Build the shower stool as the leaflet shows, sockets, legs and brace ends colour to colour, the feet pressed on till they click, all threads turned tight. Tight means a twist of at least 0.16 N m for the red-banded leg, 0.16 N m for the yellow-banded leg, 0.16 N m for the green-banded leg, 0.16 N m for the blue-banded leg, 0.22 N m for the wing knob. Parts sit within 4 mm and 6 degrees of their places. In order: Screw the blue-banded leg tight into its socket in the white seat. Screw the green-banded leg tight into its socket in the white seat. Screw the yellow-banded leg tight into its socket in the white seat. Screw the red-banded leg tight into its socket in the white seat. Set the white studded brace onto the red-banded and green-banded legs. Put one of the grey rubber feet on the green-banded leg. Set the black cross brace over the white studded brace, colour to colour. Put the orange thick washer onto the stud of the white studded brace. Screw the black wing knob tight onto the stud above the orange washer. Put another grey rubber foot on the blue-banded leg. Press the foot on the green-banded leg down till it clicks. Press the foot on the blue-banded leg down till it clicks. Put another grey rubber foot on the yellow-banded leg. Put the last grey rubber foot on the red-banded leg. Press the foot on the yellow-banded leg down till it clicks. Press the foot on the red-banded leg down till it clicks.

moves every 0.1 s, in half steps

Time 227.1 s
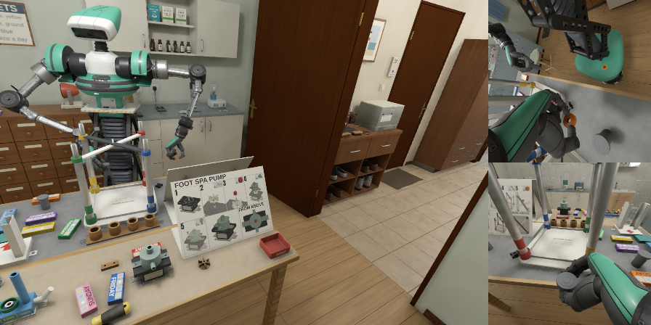C527 R325673543554582517529501404020t516527624i524562625m506562625r490543556l478542551e215597558 L418659558528590468595469496012t517472607i517435608m506455563r490458556l478458551e434555631

L477420426470484499500
L480424420472484505500
L480428417474486508500
L479430415476486511500
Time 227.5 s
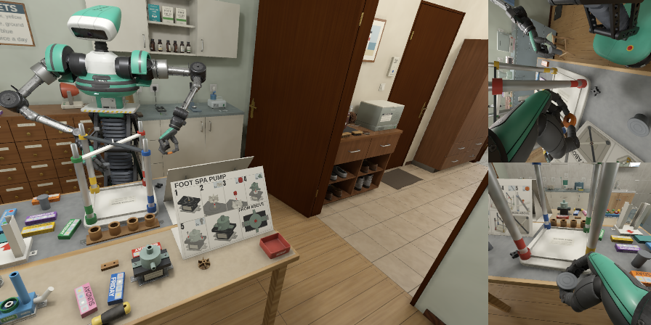C527 R325673543554582517529501404020t516527624i524562625m505562625r490543556l478542551e215597558 L415645543531584456595471511012t517472607i517435608m506455563r490458556l478458551e434552633

L475430413481486515500
L472430413485486517500
L470430412489486519500
L465430415493486522500
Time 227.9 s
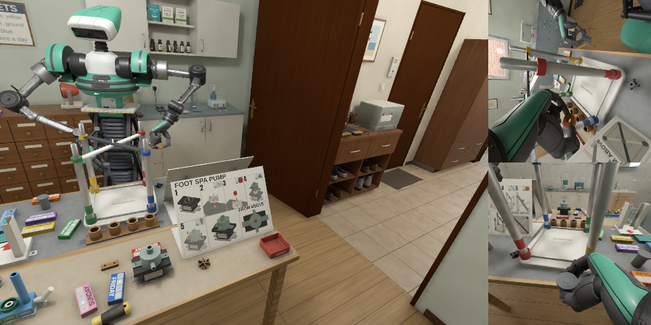C527 R325673543554582517529501404020t516527624i524562625m505562625r490543556l478542551e215597558 L409631525526582449596485524012t517472607i517435608m506455563r490458556l478458551e435555628

L457430418497484524500
L449430424503484527500e501516444
L439432428511484527500
L432434435515482526500
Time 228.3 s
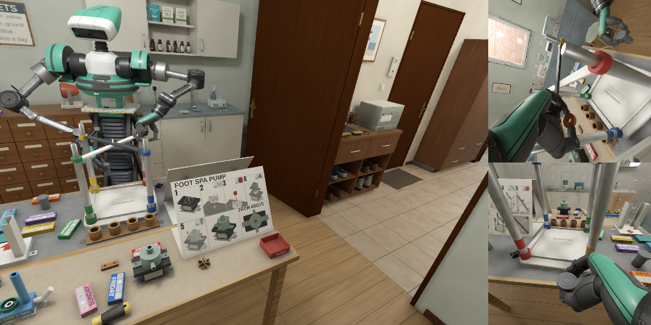C527 R325673543554582517529501404020t516527624i524562625m505562625r490543556l478542551e215597558 L399617509516587454594501534012t517472607i517435608m506455563r490458556l478458551e435558616

L425442442521482524500
L423450453525482522500
L421458462530482519500i502508496r500499499
L427470470532482515500
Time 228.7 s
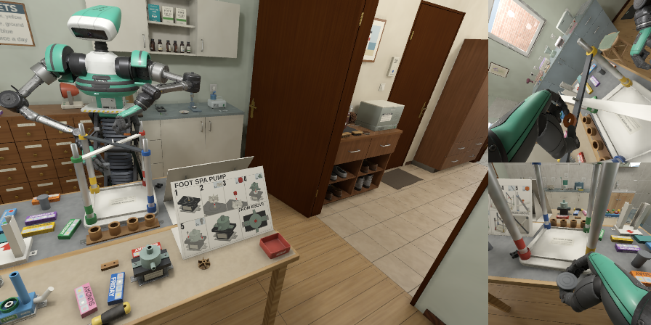C527 R325673542554582517529501404020t516527624i524562625m505562625r490543556l478542551e215597558 L383607500506596471588509547012t517472607i518435608m506455563r490458556l478458551e431561600

L431480477534484511500
L440496483534486508500e469494429
L449508486532490505500
Rt500519494 L471518493519494504500
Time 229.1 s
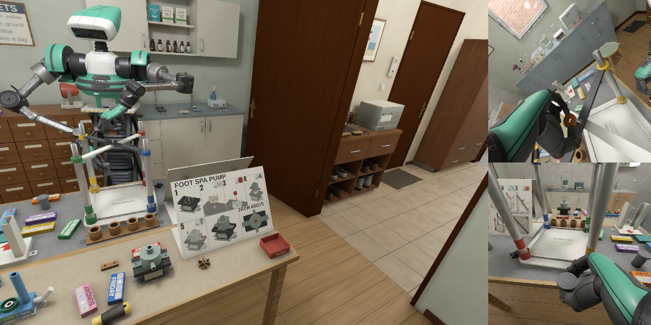C527 R325673542554582517529501404020t516527624i524562625m505562625r490543556l478542551e215597558 L369606496501600498582500557012t517472607i518435608m506455563r490457556l478458551e425560585

L487524499508498502500
L499518503
hold
hold
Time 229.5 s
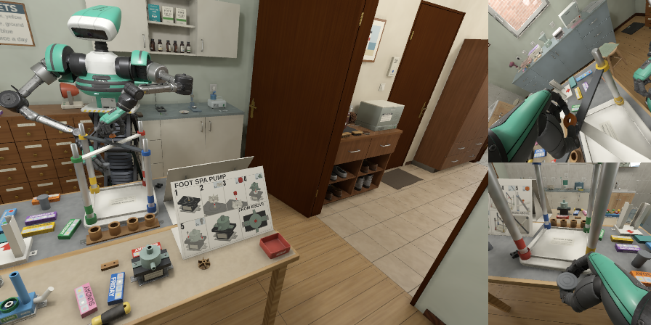C527 R325673543554582517529501404020t515527624i524562625m505563625r490543556l478542551e215597558 L368609496501600499582500558012t517472607i518435608m506455563r490457556l478458551e424562583

hold
L501504497
L499508496
L501512497501500502500
